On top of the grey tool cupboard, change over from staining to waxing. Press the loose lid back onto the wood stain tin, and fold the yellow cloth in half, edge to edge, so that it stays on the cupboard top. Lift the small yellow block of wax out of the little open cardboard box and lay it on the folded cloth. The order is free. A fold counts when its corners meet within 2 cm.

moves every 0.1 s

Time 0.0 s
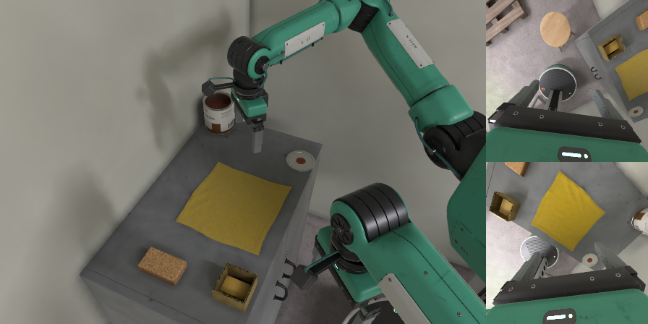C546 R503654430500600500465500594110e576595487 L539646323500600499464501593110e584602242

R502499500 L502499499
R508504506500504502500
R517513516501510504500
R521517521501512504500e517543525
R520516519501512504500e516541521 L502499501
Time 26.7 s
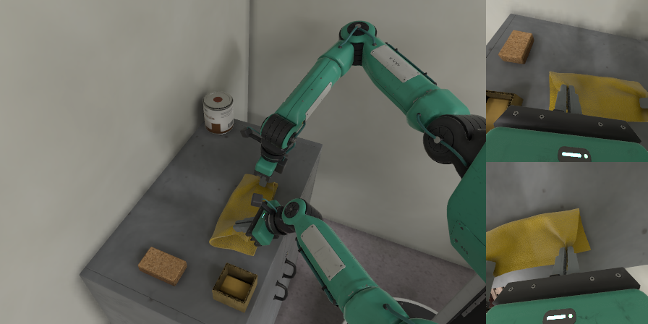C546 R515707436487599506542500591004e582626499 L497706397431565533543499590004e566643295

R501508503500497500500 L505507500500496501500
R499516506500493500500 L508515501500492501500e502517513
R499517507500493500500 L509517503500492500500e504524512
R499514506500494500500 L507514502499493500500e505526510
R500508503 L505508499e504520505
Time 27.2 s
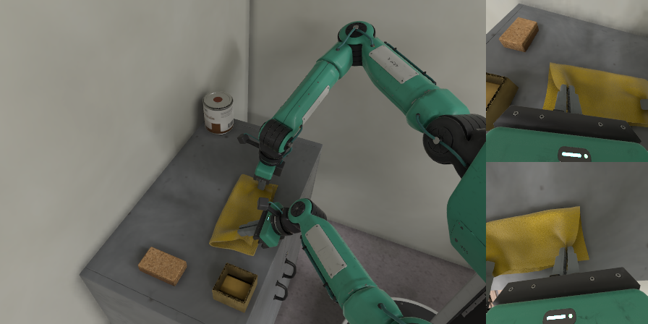C546 R515715439487599504533500594004e582627499 L500713399428565524532501595004e567652299

R501501500500499500540 L503502499500499501540e502508501
R501498499500499500540 L502498499500500501540
R501498499500499501533 L501498500500500500534
hold
hold
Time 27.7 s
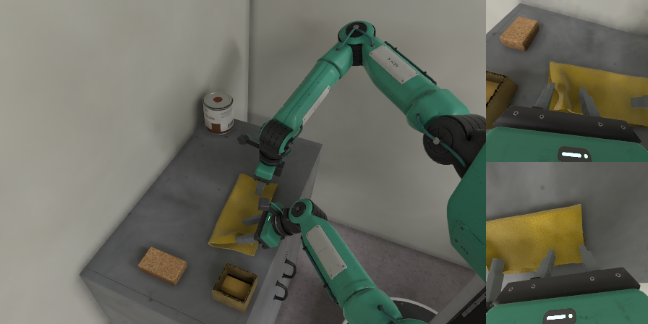C546 R514715439487599504532500595050e582626499 L499713398427564524532501595050e568654299

hold
L502498499
R502496500 L502496499
R502492500 L502493500
R501483499 L501484500
R501474499 L501474499
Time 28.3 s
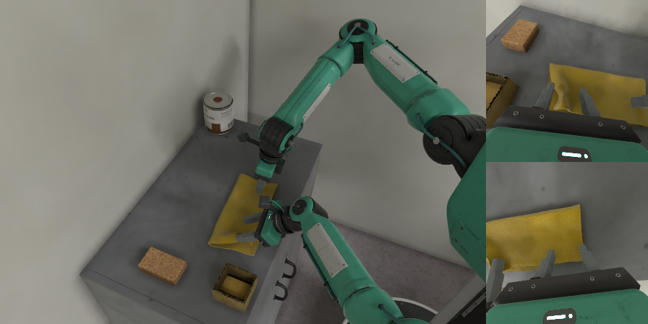C546 R514712439487599504532500595050e583624499 L500710399427564524532500595050e567652299

R502471499 L501470499
R503473499 L502472499
R501482500 L501482499
R501493500
L501499500
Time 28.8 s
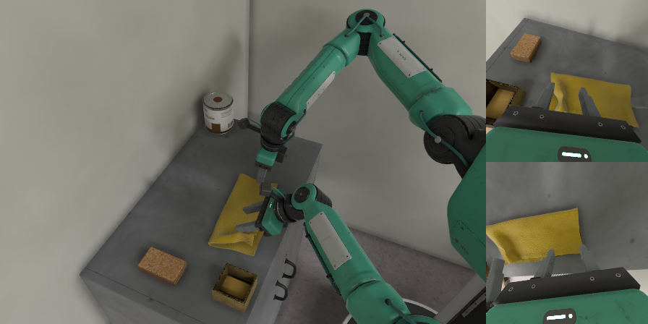C546 R515701439486599504532500595050e585618499 L500700398427564524532501595050e566645297

hold
R502501499500500500460 L502501499500500500460
R503510499501500501460 L503509496499500497460
R503520498501501502460 L505519492498500494460
R503525498501501502477 L505524491498500493479
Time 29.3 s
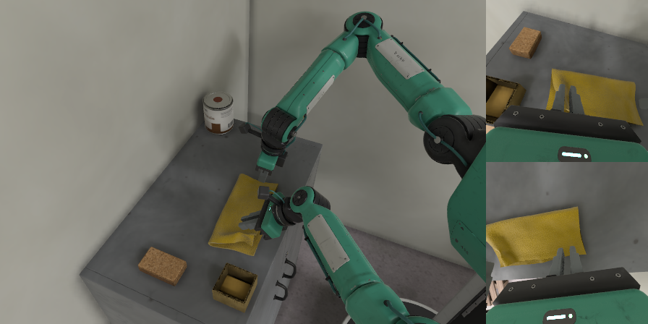C546 R515706438486599505533500595009e584621499 L501704397430568523532501595000e566646297

R503525498501500502500 L504524491498500493500e502514499
R504525499501500503500 L504524493498500493500
R503523499501500503500 L504523495498500493500
R502518499501500502500 L503518498498500494500
R502514499 L502513499499500496500
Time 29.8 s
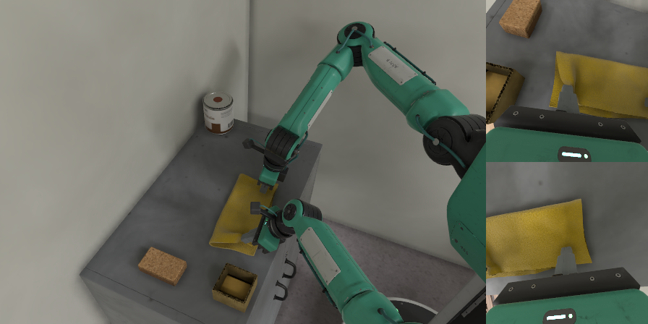C546 R516719438482598507533500594000e582628499 L502717394440577520532500595000e567652298

R501507500500500501500 L502507499500500498500
L502502499
hold
hold
hold
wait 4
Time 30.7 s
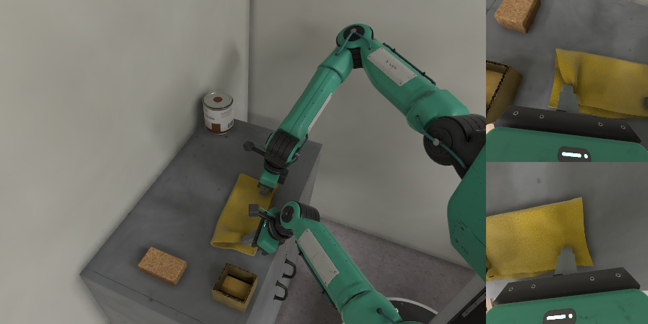C546 R516721438481598507533500594000e582629499 L502719394441578520532499595000e567653298

L501500497
L501500495
R501500499 L500501493
L500501493
L500500493499500500500
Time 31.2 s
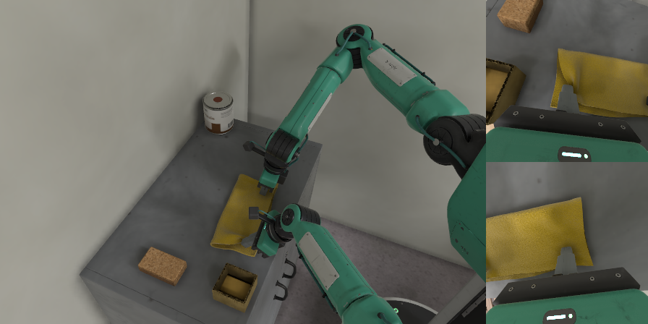C546 R516721438481598507533500594000e582629499 L502719392441578521532499595000e567653296

L500500492
R502500500 L501499493
L501500494
hold
hold
hold
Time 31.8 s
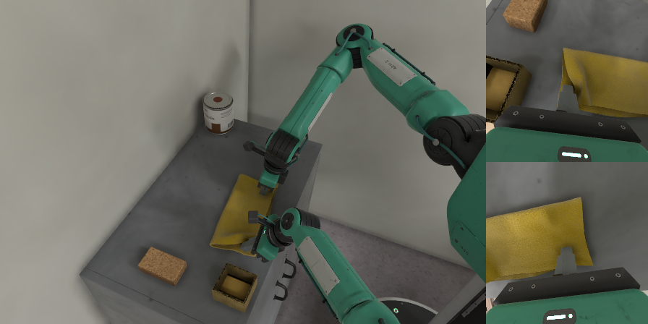C546 R516721438481598507533500594000e582629499 L502719389441578520532500595000e567653294

R501495500 L501493499
R502487500 L501485499
R502474499 L501473499
R502464499 L502464500
R502463499 L502464500
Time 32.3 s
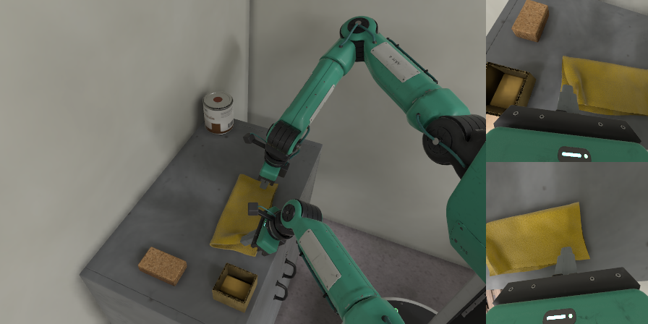C546 R516711438481598507533500594000e584622499 L501709389441578520532500595000e566647293

R502469499 L502470500
R501483500 L501482499
R500494500
hold
hold
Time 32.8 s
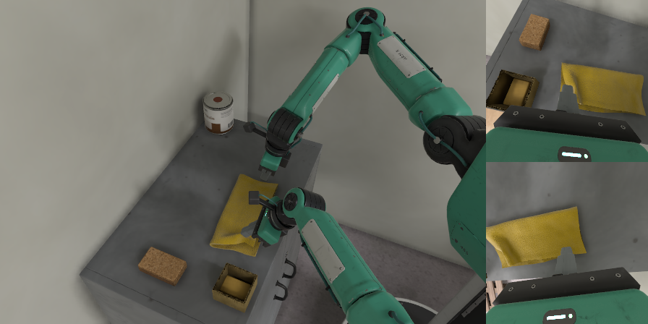C546 R516703438481598507533500594000e585617499 L502701389441579520532500595000e566642292

R502509500 L504505512502502504500
R502519500 L507510524503505508500
R501524500 L509513530504505509500
R501524500 L508514529504505509500e504521516
R501522499 L507518523503505509500e506531513
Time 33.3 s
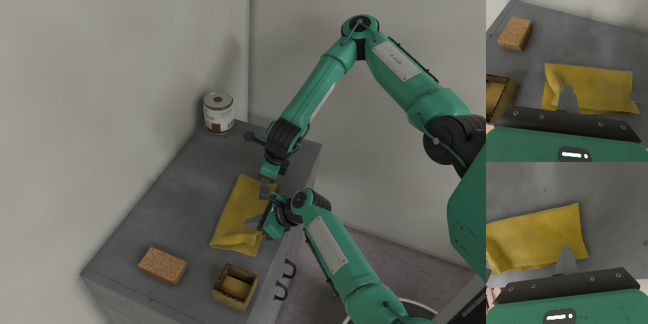C546 R516712438481598507533500594000e583623499 L504706400435571527538499593000e567648298

R501520499 L506523515503504507500e508540508
R502516499 L504523507502502504500e508535505
R501511499 L502520500e506522504
R501505499 L500510495e503509499
L500503490
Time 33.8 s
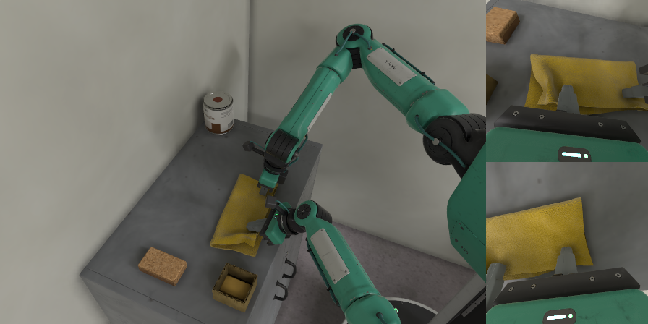C546 R516721438481598507533500594000e582629499 L505718405431564532542500591000e570662299

R502500500 L499499488
L499499487
L499499488
L499499487e497492492
L499499487
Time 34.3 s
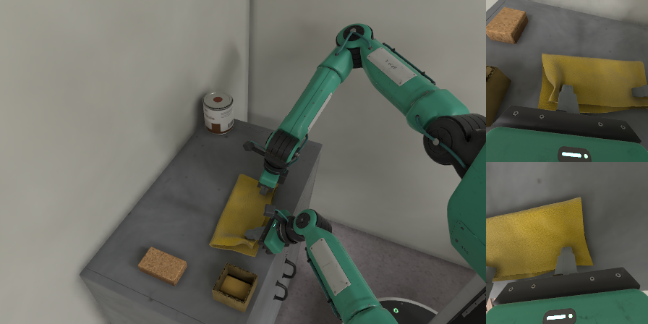C546 R516721438481598507533500594000e582629499 L504718398431564532542500591000e569661293

L499499488
L499499487
L499499487
L499499488
L499499487
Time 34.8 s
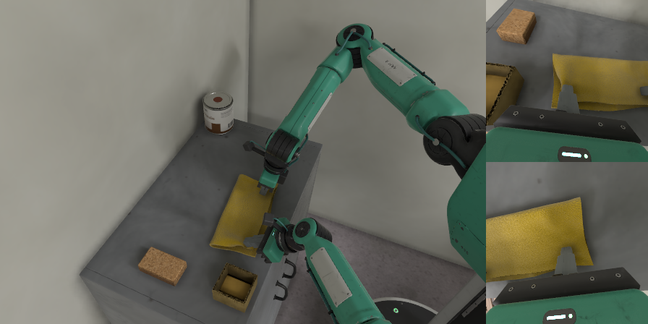C546 R516721438481598507533500594000e582628499 L503718392431564533542500591000e568659288

L499500487
L499499489
R502495500 L500495493
R502489500 L501488497
R502477499 L501476499
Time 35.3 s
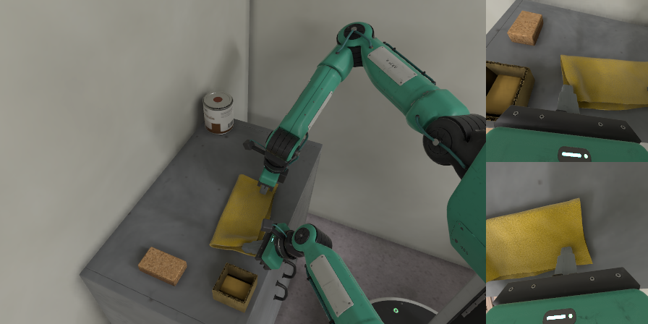C546 R516719438481598507533500594000e582627499 L502716387431564532542500591000e568657283

R502466499 L501466500
R502464499 L502464499
R502469499 L502468499
R501481500 L501482500
L501493500
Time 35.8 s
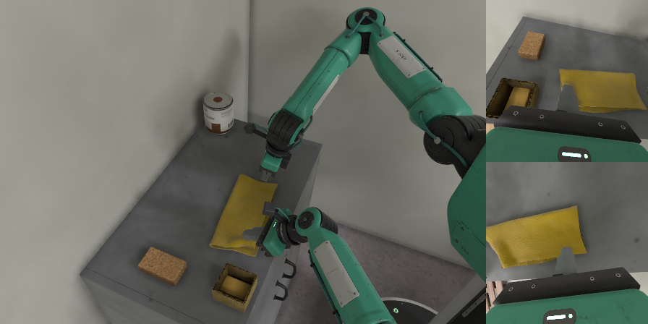C546 R516704438481598507533500594000e585617499 L502700387431564532542500591000e567647282

L501499500
R501499499
hold
hold
L504505503498499494540
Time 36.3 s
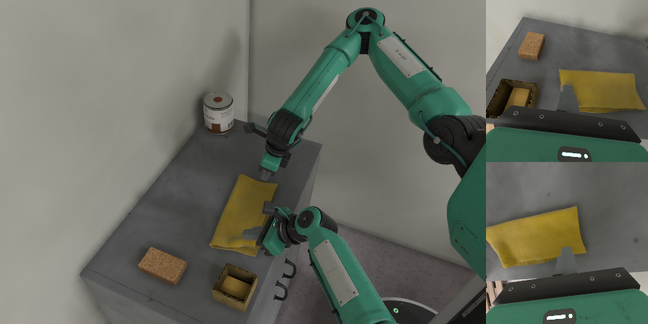C546 R516704438481598507533500594000e585617499 L502700387431564532542500591000e567647282

L506512506495499488540
L508514508494499486540
L508514507493499486521
L507514506493498486500
L506516505494498486500
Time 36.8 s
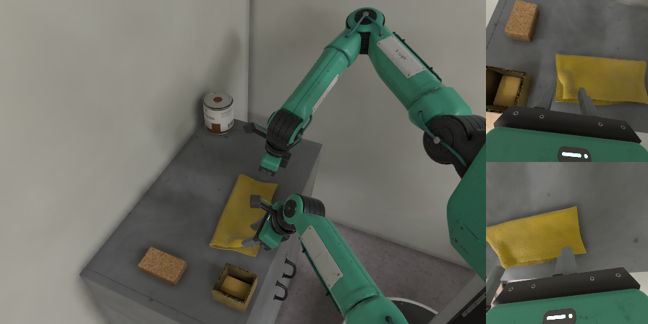C546 R516704438481598507533500594000e585617499 L505708391448583522540500592046e566646293

L505518504495499488500e503514523
L503519502497500492500e504521516
L502517500e504522509
L502514499499500499500e504520507
L502507499
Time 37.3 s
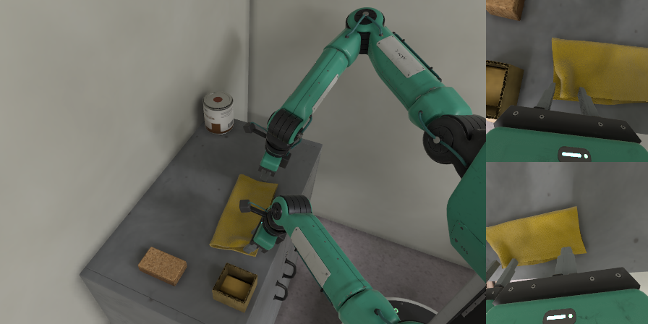C546 R516704438481598507533500594000e585617499 L506717393460590518539500592046e568655299

hold
hold
L501499499500499501488
hold
L502499499500500500500
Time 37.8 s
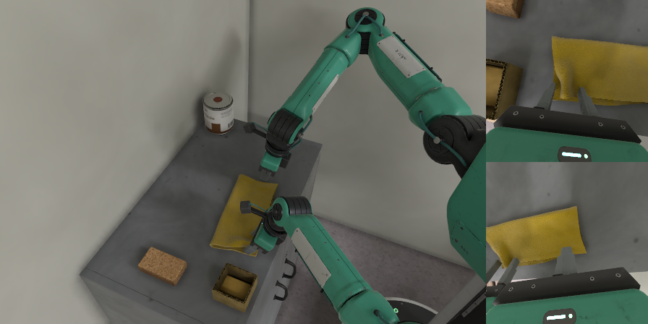C546 R516704438481598507533500594000e585617499 L506719393459590517539500592046e568656299

hold
hold
hold
L501499500500500500490
L502499500
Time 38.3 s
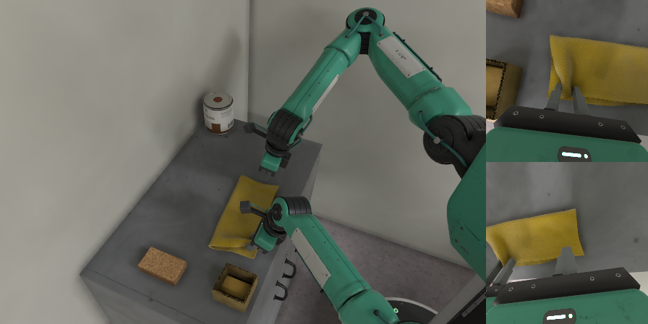C546 R516704438481598507533500594000e585617499 L506719393460590517539500592024e568656299

L502499499500500500497
hold
L502498499500500500490
hold
L502499499
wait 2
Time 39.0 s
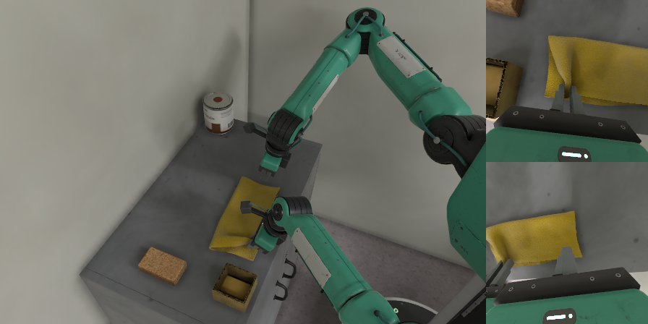C546 R516704438481598507533500594000e585617499 L507719392460590517539500592012e568655299

L502499500500500500494
L502499499500500500494
L502499499
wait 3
L502498499
L502495499
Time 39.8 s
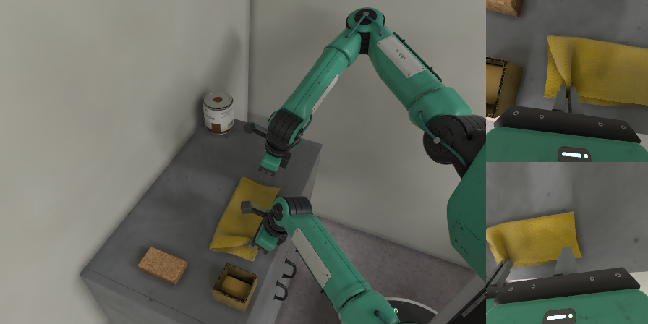C546 R516704438481598507533500594000e585617499 L507719392460590517539500592007e568655299

L501491499
L501487500
L502485500
L502489499
hold
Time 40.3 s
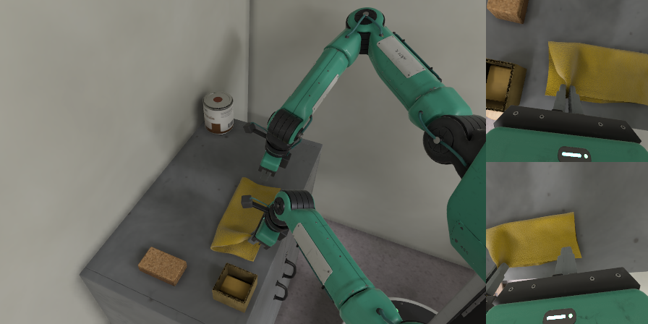C546 R516704438481598507533500594000e585617499 L507713392460590517539500592007e567652298

L501499499
hold
hold
hold
L502494500
L502489501
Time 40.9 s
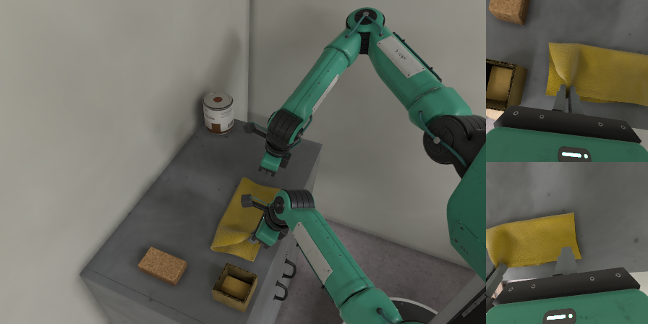C546 R516704438481598507533500594000e585617499 L507712392460590517539500592007e567652298

L502488502
L502489502501500501513
L501493499
L500497496500500500522
L499498493
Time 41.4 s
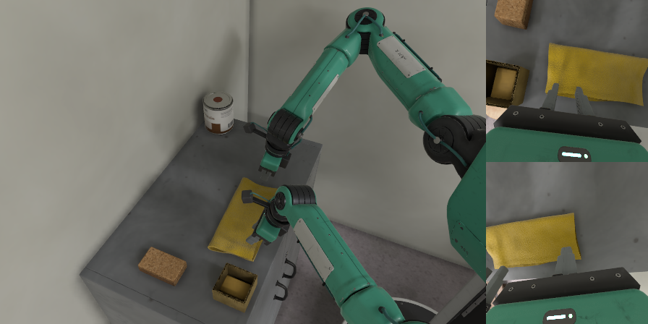C546 R516704438481598507533500594000e585617499 L507709392460590517539500592034e567650298

L499498492500500500516
L499499491
L499498492
L500493495
L501487498
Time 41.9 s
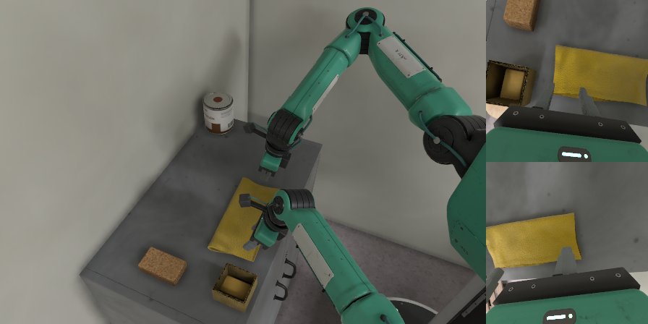C546 R516704438481598507533500594000e585617499 L506707389459590517539500592050e566649294

L502482499
L502480499
L501486499
L501495499
hold
hold
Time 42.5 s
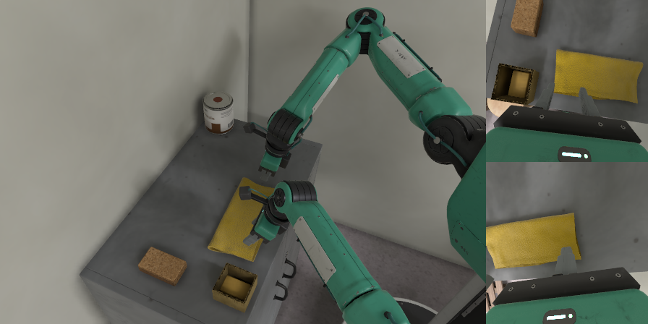C546 R516704438481598507533500594000e585617499 L506701389460590517539500592050e566645294

R497497484500500499540 L508485488e499498489
R494494469500501498540 L516472476
R491493459499502497534e472590489 L520467468
R490493453498502496500e464592474 L523466465
R489492449499501496500e457580461 L526468462
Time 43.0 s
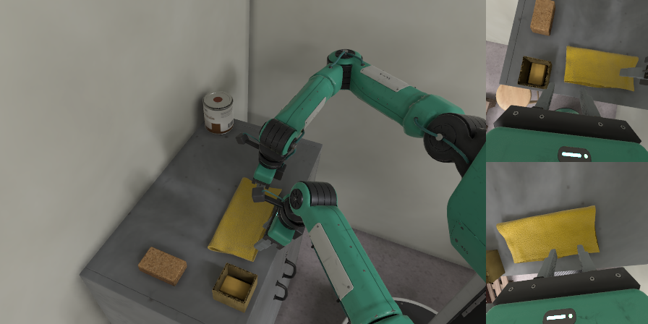C546 R512701421486599505535500594042e574650494 L514688376459590517539500592050e566639278

R489492448499501497500e455560453 L529474459
R488492447499502497500e456534456 L531479457
R489494447498502496500e457512458 L533482456
R489496449498502496500e460500460 L533484457
R489500448498501496500e463494462 L534485457
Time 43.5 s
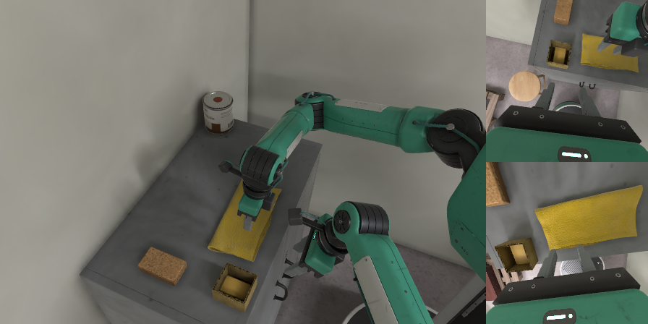C546 R505698392494600503537500593042e550667471 L529677354459589517539500592050e572633253

R488503449498501497500e466492462 L533487459
R488506450498502497500e470493461 L530487462
R489508452498501497500e474496461 L525490468
R491508456498501498500e479502461 L519492476
R493507465 L511495487
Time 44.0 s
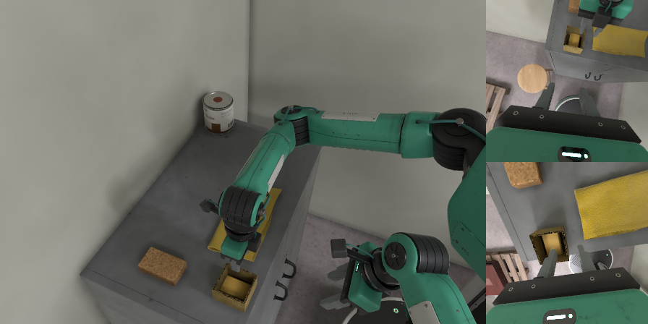C546 R498702366500600501539499592042e535664450 L543671335459590517539500592050e582631235

R494505473
R497502485
R500500495500500500500
hold
hold
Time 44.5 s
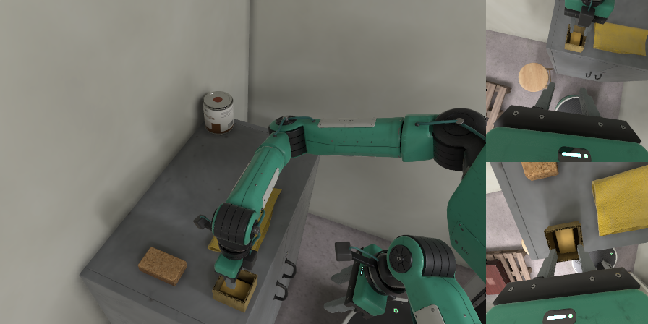C546 R496704359500600501540499592042e532666443 L544670334459590517539500592050e583630234

R501505498
R500511497499499500500
R499511497
R500508498
R501504498
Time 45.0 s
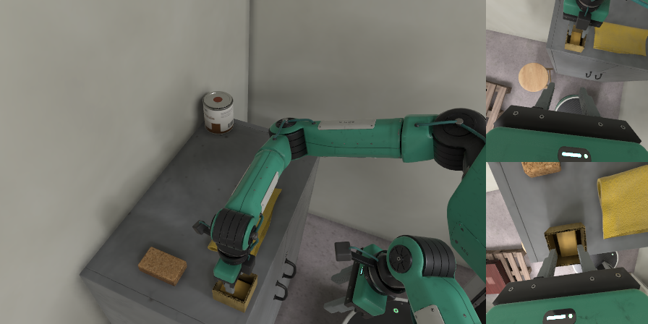C546 R496708358500600500539500592042e533667443 L544671334459590517539500592050e583630234

hold
hold
hold
R501500500
R501502500
R501504500
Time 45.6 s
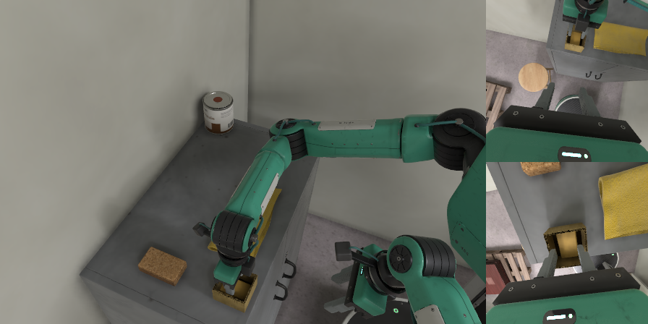C546 R495709358500600500539500592042e533668443 L544671334459590517539500592050e583630234

R501504499
R502504499
R502504499
R501504500
R501504500
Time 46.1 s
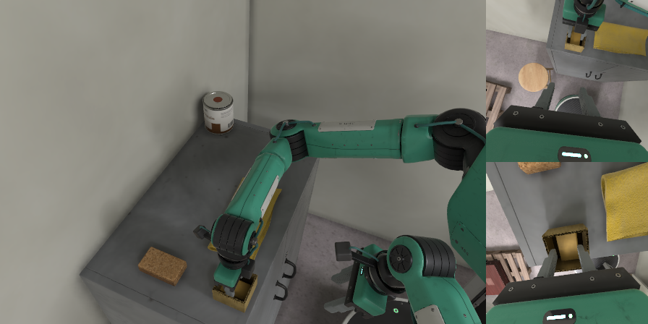C546 R495712358500600500539500592042e533669443 L544670334459590517539500592050e583630234

R502504500500500500508
R502504499
R501504499
R501505499
R501505500
